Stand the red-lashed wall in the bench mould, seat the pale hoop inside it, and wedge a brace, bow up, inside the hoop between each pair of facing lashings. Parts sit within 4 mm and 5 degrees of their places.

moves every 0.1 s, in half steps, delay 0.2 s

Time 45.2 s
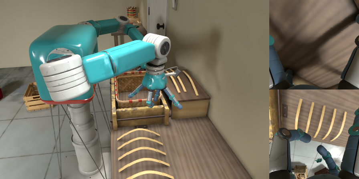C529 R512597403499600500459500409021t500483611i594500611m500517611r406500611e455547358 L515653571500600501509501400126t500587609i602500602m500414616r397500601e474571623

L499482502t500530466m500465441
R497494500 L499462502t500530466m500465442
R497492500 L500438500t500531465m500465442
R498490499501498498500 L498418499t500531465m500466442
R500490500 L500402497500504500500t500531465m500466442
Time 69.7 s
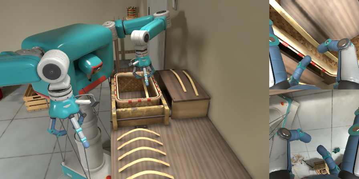C529 R446597368500600500427500431021t500483611i594500611m500517611r406500611e373547363 L509610487509600500401508491021t500517611i595500610m500483612r407500612e536551553

L584470535499500504500e493486565
L585480537499498504500r496500496e493492560
L586488535502498504500
L585498534502500504500
L573508530500500503500
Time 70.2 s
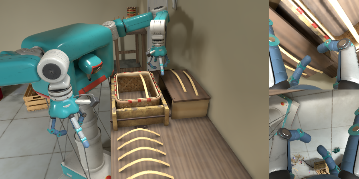C529 R446597368500600500427500431021t500483611i594500611m500517611r406500611e373547363 L534603497503600500401503490021t500517611i594500610m500483612r408500612e535549569

L558516523500500503500
L536518515500500503500
L518518509
L505510504
L499502502
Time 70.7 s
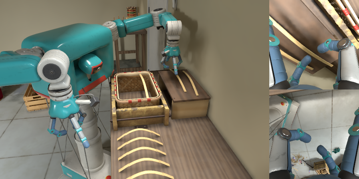C529 R446597368500600500427500431021t500483611i594500611m500517611r406500611e373547363 L545607502500600500400500490021t500517611i594500610m500483612r408500612e535553574

hold
hold
L512508501
L525518504497500500500
L538528503
L542534504498502499500
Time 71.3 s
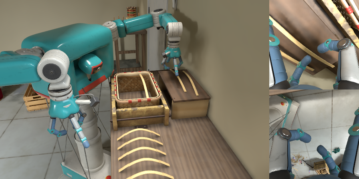C529 R446597368500600500427500431021t500483611i594500611m500517611r406500611e373547363 L547609502500600500401500490021t500517611i594500610m500483612r408500612e535555574

L529536504
L512528501
L502514501
hold
L497498500
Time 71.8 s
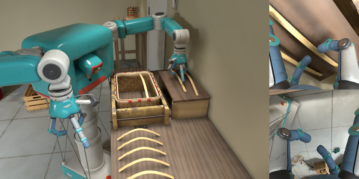C529 R446597368500600500427500431021t500483611i594500611m500517611r406500611e373547363 L554618502500600499400500491021t500517611i594500610m500483612r408500612e536559573

hold
hold
hold
L499502502
L500504503t500496500m500505500
L500506503499500502500t500495500m500506500
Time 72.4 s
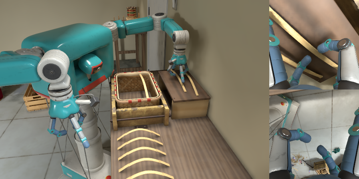C529 R446597368500600500427500431021t500483611i594500611m500517611r406500611e373547363 L554619502500600499400500491021t500517611i594500610m500483612r408500612e536559573

L500504500t500495500m500506499
Lt500495500m500506499
Lt500495500m500506500
Lt500499500m500501500
Lt500499498i501500499m500504497r497500497
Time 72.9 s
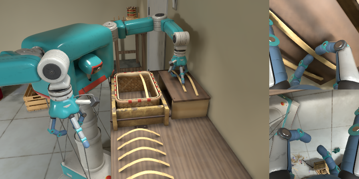C529 R446597368500600500427500431021t500483611i594500611m500517611r406500611e373547363 L555620502500600498400500491008t500511612i594500610m500489612r408500612e536560573

Lt500497496i498500502m500506494r499500500
Lt500497497i496500503m500505496r502500502
L499496502t500496498i495500504m500505497r503500502
L497484500i496500503r504500503
L493470500i495500504r504500503
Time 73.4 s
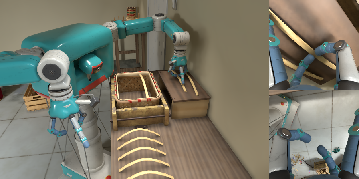C529 R446597368500600500427500431021t500483611i594500611m500517611r406500611e373547363 L554620502500600498400500491006t500510610i590500614m500491610r410500614e536560574

L472458494501500498500r505500503
L447456488
L424460481503500500500i499500500
L410468477r504500502
L402476477502500501500r505500503e500478473
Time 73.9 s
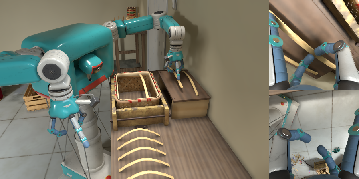C529 R446597368500600500427500431021t500483611i594500611m500517611r406500611e373547363 L544611500500600500400500491006t500510611i586500617m500490611r415500617e536555572

L400482477503500502500
L398488476
L399492474502500501500
L401496475502498501500
L402500477503498500500
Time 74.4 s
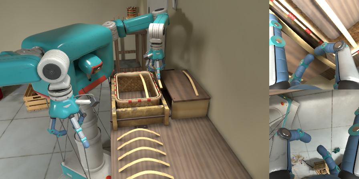C529 R446597368500600500427500431021t500483611i594500611m500517611r406500611e373547363 L517607493500600502400500491006t500510611i584500618m500490611r417500618e536551562

L413508479504500501500
L429516484
L453520490
L474518495e498504479
L488510499
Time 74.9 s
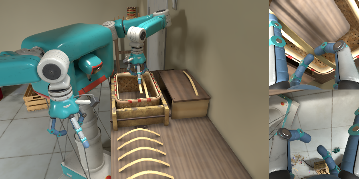C529 R446597368500600500427500431021t500483611i594500611m500517611r406500611e373547363 L496610488500600505400500490006t500510611i584500618m500490611r417500618e536551546

hold
L500498500
hold
L500500500
L498508499
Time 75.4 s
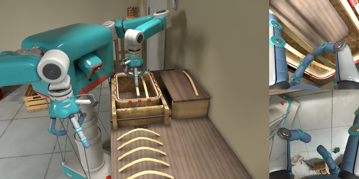C529 R446597368500600500427500431021t500483611i594500611m500517611r406500611e373547363 L495612487500600504400500490006t500510611i584500618m500490611r417500618e536551545

L497516498
L498518496
L499514494
L500506490
L501500486
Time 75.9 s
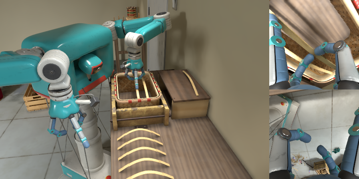C529 R446597368500600500427500431021t500483611i594500611m500517611r406500611e373547363 L495616486500600504400500490006t500510611i584500618m500490611r417500618e536554544

L500500490496500499500
L499504494490500500500
L498506499490500500500
L498506503493500500500
L498504503
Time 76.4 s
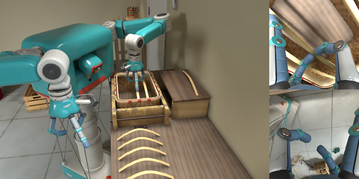C529 R446597368500600500427500431021t500483611i594500611m500517611r406500611e373547363 L495618485500600500400500490006t500510611i583500619m500490611r416500618e536555544

L499500504
hold
hold
hold
L497498500501500498500t500498499i500500501m500503498r501500501
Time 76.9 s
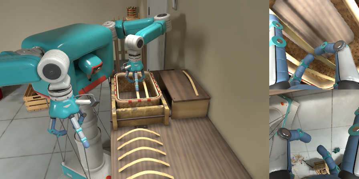C529 R446597368500600500427500431021t500483611i594500611m500517611r406500611e373547363 L495618485500600499400500490006t500510611i583500619m500490611r417500618e537556545

Lt500500499i501500500m500501500r499500500
Lt500502500m500498500r501500500
Lt500503500i502500498m500497500r499500499
Lt500505500i503500498m500495500
Lt500506500i502500499m500493500r496500498
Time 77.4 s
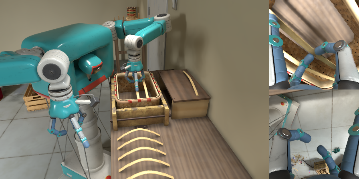C529 R446597368500600500427500431021t500483611i594500611m500517611r406500611e373547363 L495618485500600499400500490009t500512611i584500618m500489611r417500618e537556545

Lt500504500i506500496m500495500r493500495
Li507500494r492500494
Li507500494r493500494
Li506500495r492500494
L500488500
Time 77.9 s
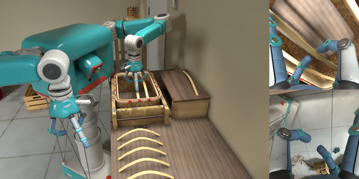C529 R446597368500600500427500431021t500483611i594500611m500517611r406500611e373547363 L495618485500600499400500490021t500517611i591500613m500483611r410500614e537556545

L500474500i506500495
L506458502500506500500i503500497
L517444508497514500500
L536440515496524499500
L560444523494530498500i502500498
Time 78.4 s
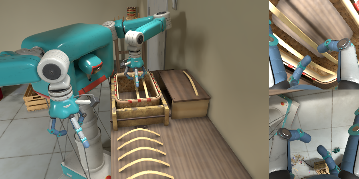C529 R446597368500600500427500431021t500483611i594500611m500517611r406500611e373547363 L497610486500600498400500495021t500517611i595500610m500483611r404500609e536552548

L580456527494532498500i503500497
L590468530494534498500
L594478531494534498500
L598486533494532498500e491504566
L598494533495532496500
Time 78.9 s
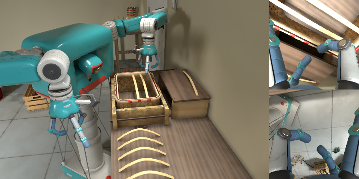C529 R446597368500600500427500431021t500483611i594500611m500517611r406500611e373547363 L518600493500600492403502525021t500517611i594500611m500483611r404500608e535550568

L596500532494534495500
L594510531494534495500
L592520531494534495500
L578528526495532494500
L560536520495528494500
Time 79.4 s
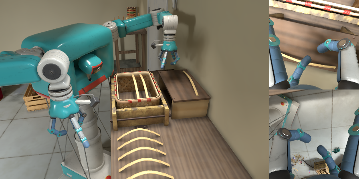C529 R446597368500600500427500431021t500483611i594500611m500517611r406500611e373547363 L545602501499599486416507553021t500517611i594500611m500483611r404500608e533554580

L538536513496524495500
L518530509495516496500
L506518505497508498500
L500506503
hold
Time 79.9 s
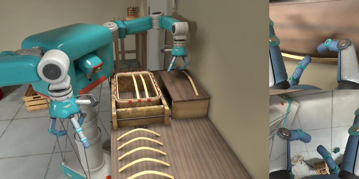C529 R446597368500600500427500431021t500483611i594500611m500517611r406500611e373547363 L555610505500598482427512567021t500517611i594500611m500483611r404500608e533559584

L498498499
hold
L501504498
L508518496500502500500
L511530496
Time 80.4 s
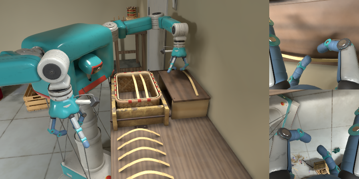C529 R446597368500600500427500431021t500483611i594500611m500517611r406500611e373547363 L555611504500598482427512567021t500517611i594500611m500483611r404500608e533560583

L510536497
L504534498
L500530500
L493522500
L486508499
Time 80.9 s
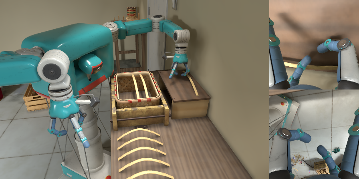C529 R446597368500600500427500431021t500483611i594500611m500517611r406500611e373547363 L557621503500598482428512568021t500517611i594500611m500483611r404500608e534564582

L476500499
L466496502e498490509
L466488502
L474476501
L487466498500496500500
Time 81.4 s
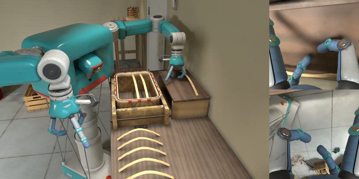C529 R446597368500600500427500431021t500483611i594500611m500517611r406500611e373547363 L551621503500598482428512568021t500517611i594500611m500483611r403500608e533563583

L499460494502490501500
L506464489503480502500
L508476483506472502500
L509486482508466503500
L509488482508464503500
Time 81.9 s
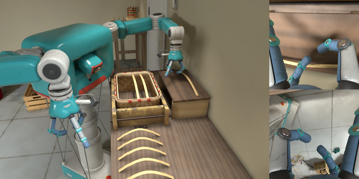C529 R446597368500600500427500431021t500483611i594500611m500517611r406500611e373547363 L551613501501599485419510558021t500517611i594500611m500483611r403500608e534560580

L509488482506464502500
L507488480506464502500
L507488480506464502500
L509486482508464503500
L508488483506464505500
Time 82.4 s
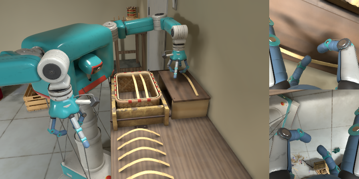C529 R446597368500600500427500431021t500483611i594500611m500517611r406500611e373547363 L553611496502600492404504527021t500517611i594500611m500483611r403500608e536559571

L508488483505464504500
L508488483506466502500
L506488485506470502500
L504490488504476501500
L503494492503484500500
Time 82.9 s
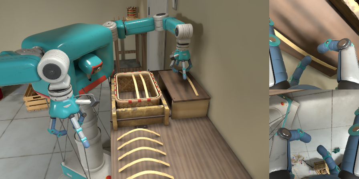C529 R446597368500600500427500431021t500483611i594500611m500517611r406500611e373547363 L556608491500600499400500495021t500517611i594500611m500483611r403500608e537558562

L501496496502492501500
L500496497500496500500
hold
L499496502
hold
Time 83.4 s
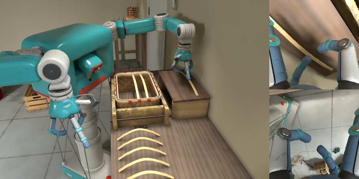C529 R446597368500600500427500431021t500483611i594500611m500517611r406500611e373547363 L556607489500600500401500486021t500517611i594500611m500483611r403500608e537557560

hold
L512506504500502500500
L527516508500504500500
L542528511500506500500
L548534513500508500500
L533534510
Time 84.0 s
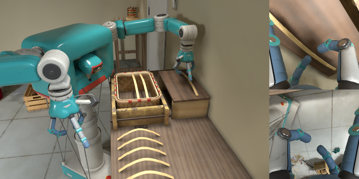C529 R446597368500600500427500431021t500483611i594500611m500517611r406500611e373547363 L562611491500600500401500489021t500517611i594500611m500483611r403500608e538559560

L514528505e501508498
L503516502
hold
hold
L497502500
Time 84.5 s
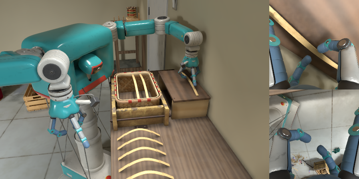C529 R446597368500600500427500431021t500483611i594500611m500517611r406500611e373547363 L567618492500600500400500491021t500517611i594500611m500483611r403500608e538562559

L499506502t500496500i502500498m500505500
L499506502t500495500
L499504502t500495500m500505500
Lt500495500m500506500
Lt500495500i503500497m500506500
Lt500500499m500501499
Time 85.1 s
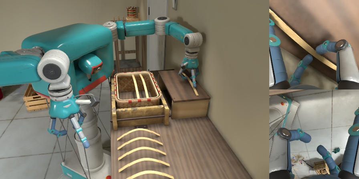C529 R446597368500600500427500431021t500483611i594500611m500517611r406500611e373547363 L567620492500600500400500491011t500512611i593500611m500488612r403500608e538563559

Lt500498497i502500498m500504496r502500502
Lt500497496i499500501m500506494r505500504
Lt500497498i497500502m500505496r505500504
L499494502t500497499i496500503m500504498r505500504
L497484500r505500504
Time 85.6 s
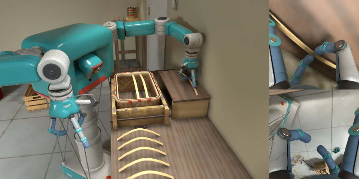C529 R446597368500600500427500431021t500483611i594500611m500517611r406500611e373547363 L567620492500600500400500491003t500509609i591500613m500492609r407500611e538563559

L490470500i495500504m500502500r505500504
L481470498t500498502i507500494m500502503r494500495
L484482501t500498502
Lt500497502m500503502
Lt500499500m500501500
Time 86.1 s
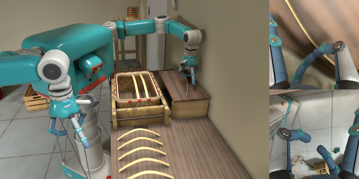C529 R446597368500600500427500431021t500483611i594500611m500517611r406500611e373547363 L564615492500600500400500491000t500507610i590500614m500495610r409500613e538560560

Lt500497498i503500497m500504497r501500501
L497496500500496500500i501500499m500505497r505500504
L497496500500492500500i499500500
L496494502500488500500m500504498r505500504
L493492502500482500500r505500504
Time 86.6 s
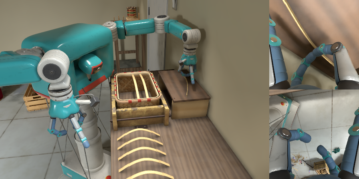C529 R446597368500600500427500431021t500483611i594500611m500517611r406500611e373547363 L564615492500600500401500489000t500506611i591500613m500496611r407500611e538560560

L493490502500474500500i502500499
L493490502500470500500r503500502
L493490502500468500500m500503497
L493490502500468500500t500498498
L492490501500468500500r501500500
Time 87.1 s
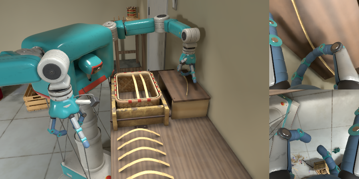C529 R446597368500600500427500431021t500483611i594500611m500517611r406500611e373547363 L563613493500600500405500468000t500506611i590500614m500496611r413500616e538559561

L492490501500468500500i499500500m500503498
L492492501500472500500
L493492502500476500500i498500501
L496494502500482500500t500499499i497500502
L496494502501488498500m500502498
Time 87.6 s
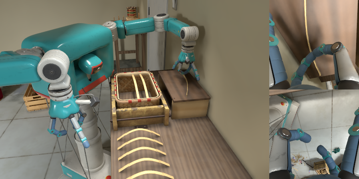C529 R446597368500600500427500431021t500483611i594500611m500517611r406500611e373547363 L561611493500600500419500442000t500506611i589500614m500496611r414500616e537558562

hold
L497496500498498499500
hold
hold
hold
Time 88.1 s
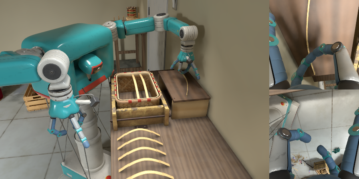C529 R446597368500600500427500431021t500483611i594500611m500517611r406500611e373547363 L560611493500600500424500436000t500506611i587500616m500496611r414500616e537558562

Lt500503503i499500501m500498503r501500501
Lt500517511i495500503m500481512r504500503
Lt500543516i490500506m500453517r509500506
Lt500559509i488500506m500441510r512500506
Lt500543503i490500505m500450501r510500505
Lt500527496m500469495
